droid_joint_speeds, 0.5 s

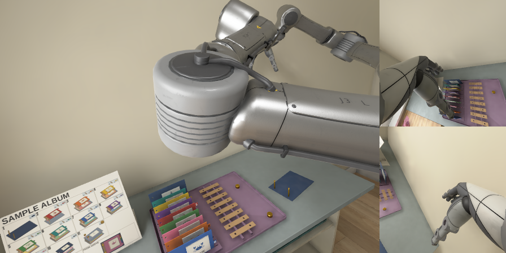R joints 63 83 -23 99 -98 92 -151, 575 -379 529, 0 0 -100, 100 0 0, 104, tips 9 -10 133, 25 112 135, 7 113 135, -11 113 131. L joints 97 51 -60 118 75 -98 86, 608 56 525, 0 0 -100, -100 0 0, 104, tips 9 10 133, 25 -112 135, 6 -113 135, -11 -113 131. Torso joints 809. Base. Camera 299 568 690, 59 -71 -38, -80 -57 -18

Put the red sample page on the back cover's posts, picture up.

[0.00, 0.00, 0.00, 0.00, 0.00, 0.00, 0.01, 0.00, 0.000, 0.000, 0.000, 0.000, 0.000, 0.000, 0.000, 0.000, 0.000, 0.000, 0.000, 0.000, 0.00, 0.01, 0.00, 0.01, 0.00, 0.00, 0.00, 0.00, 0.000, 0.000, 0.000, 0.000, 0.000, 0.000, 0.000, 0.000, 0.000, 0.000, 0.000, 0.000, 0.000, -0.016, -0.149, 0.213]
